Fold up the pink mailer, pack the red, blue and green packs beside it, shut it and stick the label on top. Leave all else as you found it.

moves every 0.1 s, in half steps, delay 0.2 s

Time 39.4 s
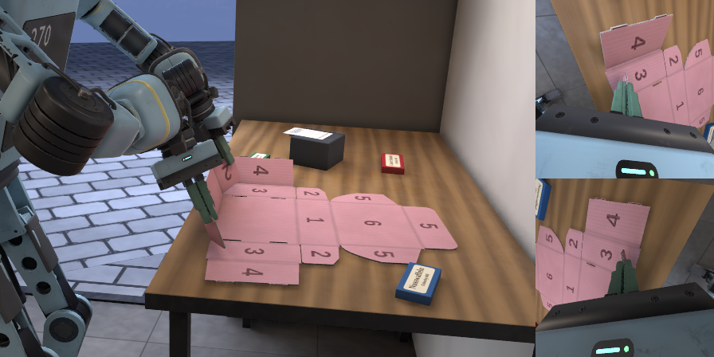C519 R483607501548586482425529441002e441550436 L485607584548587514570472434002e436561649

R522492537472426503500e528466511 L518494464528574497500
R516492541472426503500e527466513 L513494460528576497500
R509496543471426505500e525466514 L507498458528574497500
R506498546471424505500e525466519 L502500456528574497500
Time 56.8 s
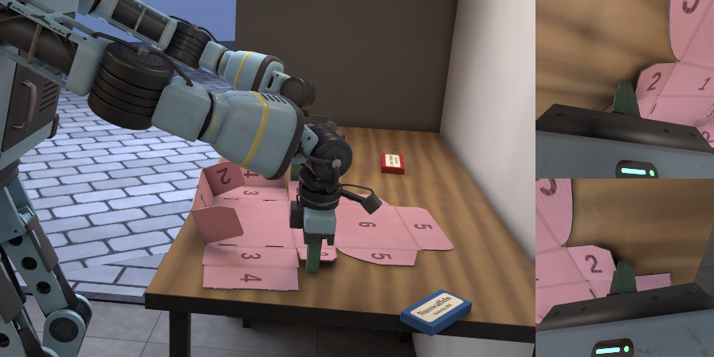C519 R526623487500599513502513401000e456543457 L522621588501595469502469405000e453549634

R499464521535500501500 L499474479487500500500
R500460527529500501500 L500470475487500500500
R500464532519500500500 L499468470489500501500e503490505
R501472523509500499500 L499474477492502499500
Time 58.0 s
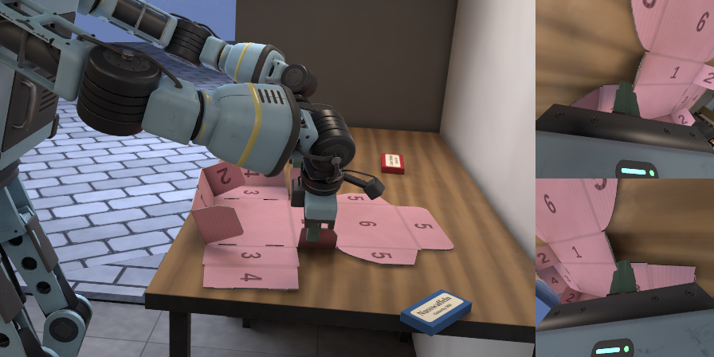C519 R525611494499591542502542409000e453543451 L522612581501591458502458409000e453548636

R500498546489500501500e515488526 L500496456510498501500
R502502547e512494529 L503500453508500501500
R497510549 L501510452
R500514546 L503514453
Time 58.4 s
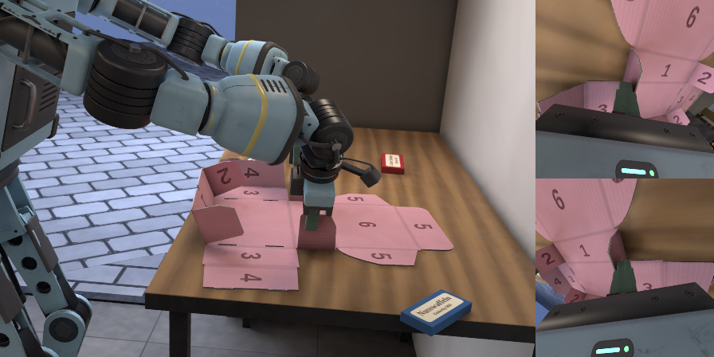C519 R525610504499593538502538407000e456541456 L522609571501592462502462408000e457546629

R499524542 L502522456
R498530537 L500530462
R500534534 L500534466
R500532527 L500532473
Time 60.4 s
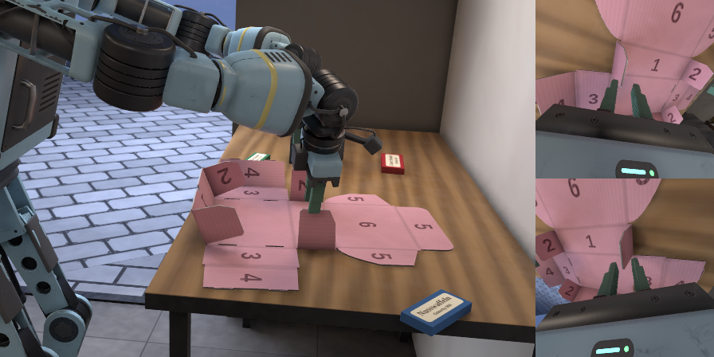C519 R525601506495596528535528411034e459535459 L520599562500596473502473404036e460540626

R503496505487432487519 L464496455515500501523
R504494506489432488500 L461500460515500501500
R506496502489432488519 L455504462515500501523
R504496501489432488500 L451508463516500501500
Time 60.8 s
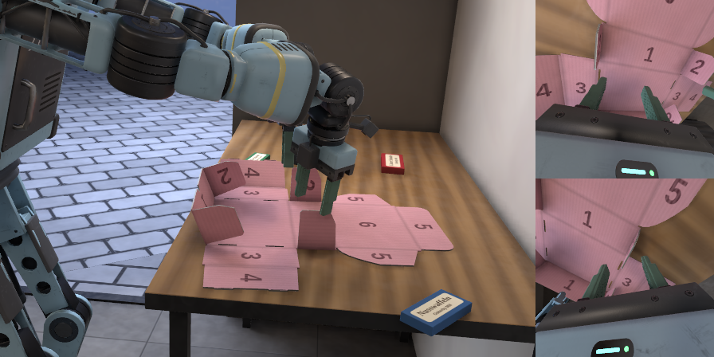C519 R526600506492599515577515438067e461532466 L512598553501599484502484401074e462539620

R505494504489430488519e503484509 L450508465516500501522
R505494504488430486500 L448508466515500501500
R506496502489436488500 L451508469513500500500
R506496502494462494500 L471504480508500501500e502496482
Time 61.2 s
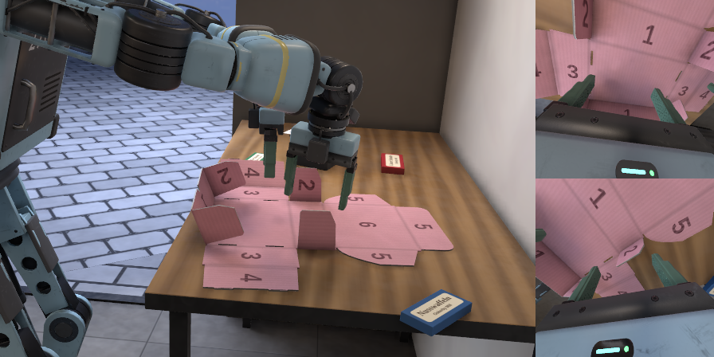C519 R527599507497600503599503485100e462530468 L501600545500600496502496400110e463540614

L490502492
R500502500500498500500
hold
hold
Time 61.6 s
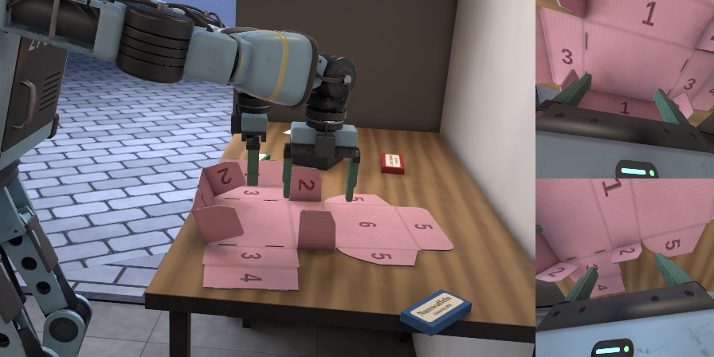C519 R528598507500600500600500502100e462529469 L498600542500600500502500400110e463540611

R500498500
hold
hold
R500498500
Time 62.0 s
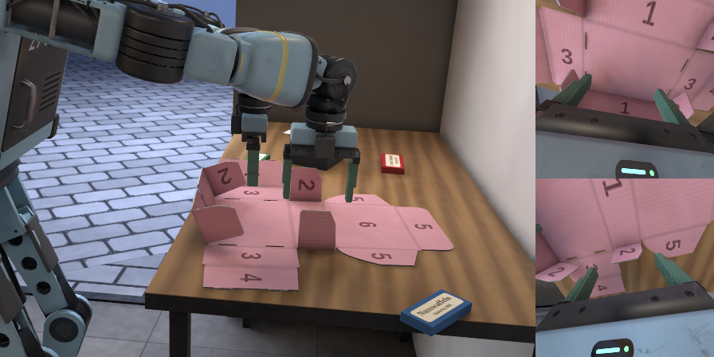C519 R528598507500600500600500502100e462529469 L498600542500600500502500400110e463540611

hold
hold
hold
R503542497 L501540503
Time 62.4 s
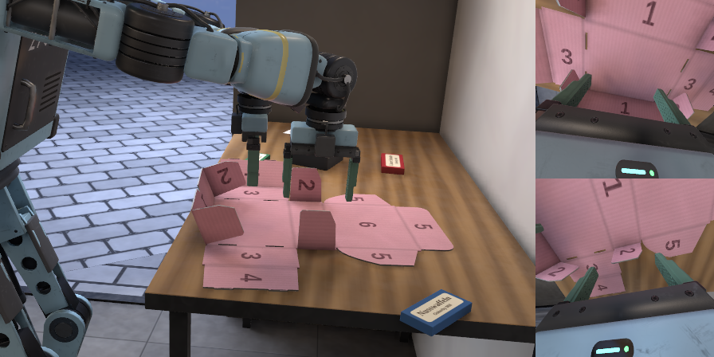C519 R528598507500600500600500502100e462529469 L498600542500600500502500400110e463540611

R504580495 L501580504
R497580497 L499592502
R494550498 L502576501
R487524500 L500560500
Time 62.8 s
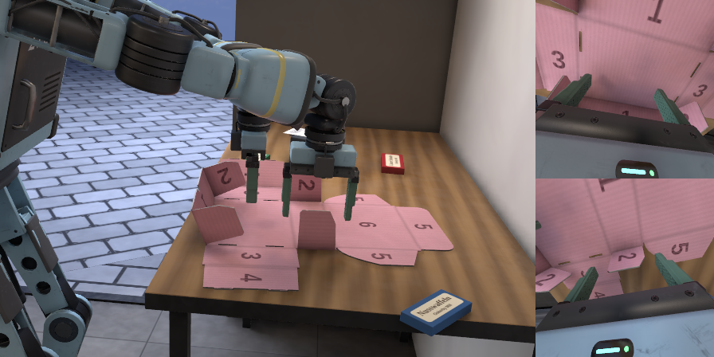C519 R528611506499600500600501502100e461535473 L498615543500600500502500400110e460546609

R484510499 L498546499
L500532500
R496500501 L500530500
R494496500
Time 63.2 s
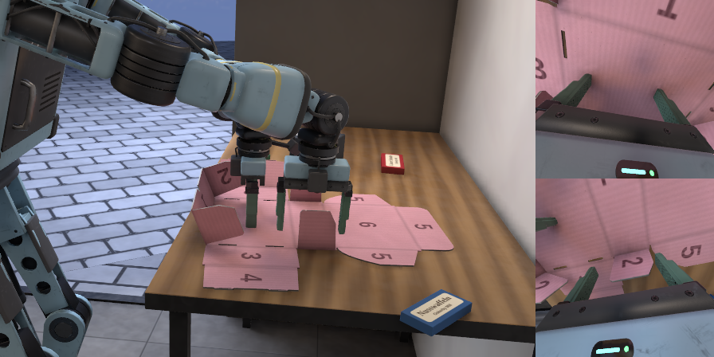C519 R525613506500600500600500502100e460537471 L498622543500600500502500400110e458550607

R492488499499500504500
R484480499499500508500e505484478
R477472501501500511500 Le499506496
R467468498500500513500
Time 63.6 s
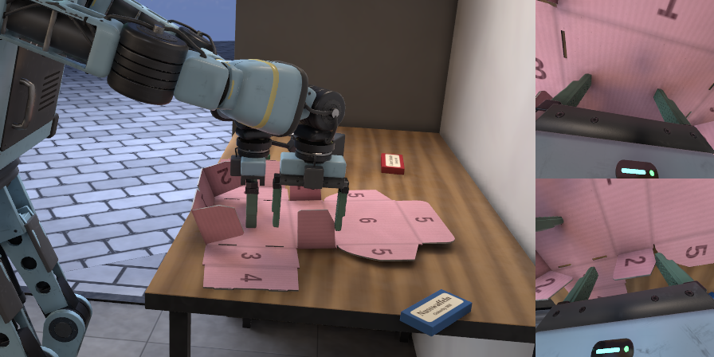C519 R523610507498600499600502502101e460535468 L498622543500600500502500400110e458550606

R459468497500500513500
R451470497499500515500 L500530500
R446476497499500516500
R446486497499500516500
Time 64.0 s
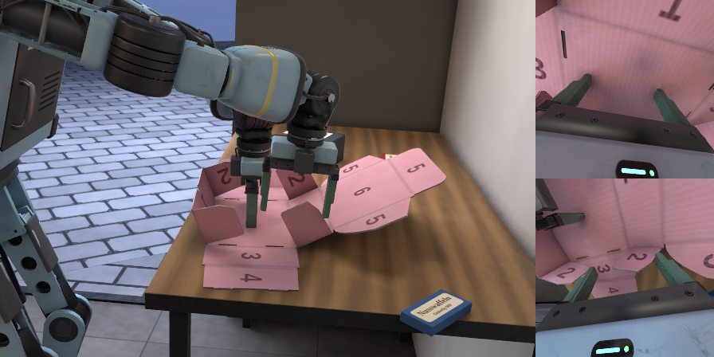C519 R515603506492600500600508502101e460532461 L498622543500600500502500400110e459549606

R446494497499500515505
R451502497499500515500
R455508496499498515503
R463514492499488508500
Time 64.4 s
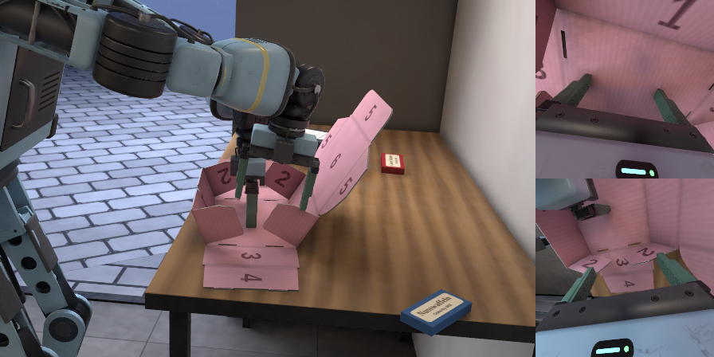C519 R503601506483599499599517502109e458532454 L498622543500600500502500400110e459549606

R468520489501480504500e492502479
R480518491501484504500
hold
hold
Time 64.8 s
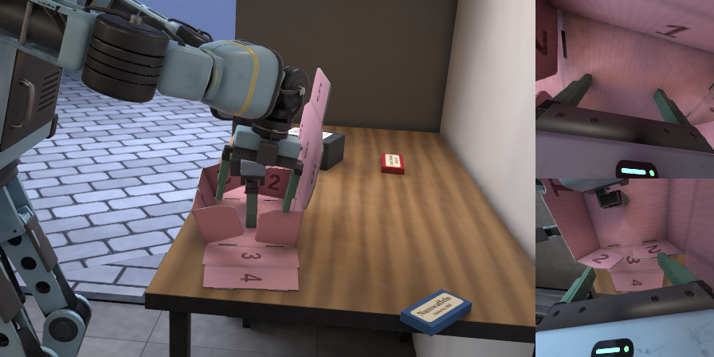C519 R498602505483599498598517511109e457532450 L498622543500600500502500400110e459549606

hold
R496516499500498494500
R496520499501498484500
R497518501501500490500
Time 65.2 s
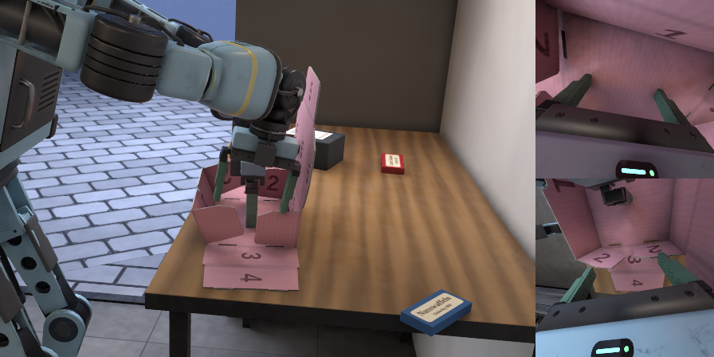C519 R498603505486599498598514511109e456532448 L498622543500600500502500400110e459549606

R503514505500500500488
R506516508
R506516508500498500486 L500524500500500500487
R504514506 L500488500
